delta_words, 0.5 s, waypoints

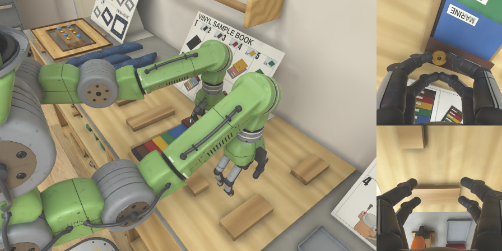R 137 563 445, 1 100 0, 80 0 60, 71, tips 18 -43 147, 18 43 147, -18 43 146, -18 -43 146. L 78 608 678, 0 100 0, -84 0 55, 18, tips 18 16 146, 18 -17 146, -18 -5 142, -18 5 142. Base. Camera 1447, 1 66 75, 100 -2 0

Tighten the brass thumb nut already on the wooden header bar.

R right 0 open 1t500500500i500501500m500500500r500500500 L right 7 near 18 cw 67 close 14t500481492i500527488m500512493r500486493 B500500500
